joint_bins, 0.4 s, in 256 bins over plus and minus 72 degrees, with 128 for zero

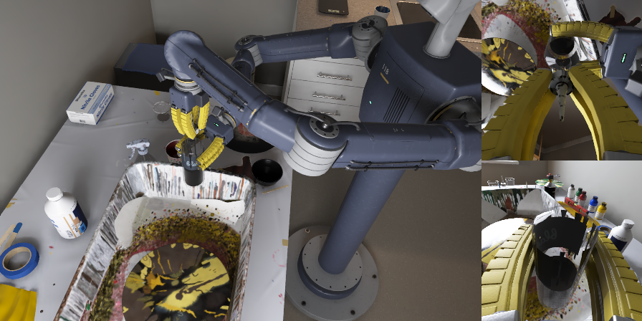R joints 61 41 -78 116 164 45 62, 683 -55 317, 81 57 -15, 57 -82 1, 60. L joints 101 3 -85 62 -125 124 149, 668 -54 428, 0 0 -100, -75 -66 0, 18. Camera 774 647 1105, -22 -62 -75, -96 29 4

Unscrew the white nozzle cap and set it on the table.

128 128 128 128 128 128 128 119 129 150 128 161 133 127 112 26
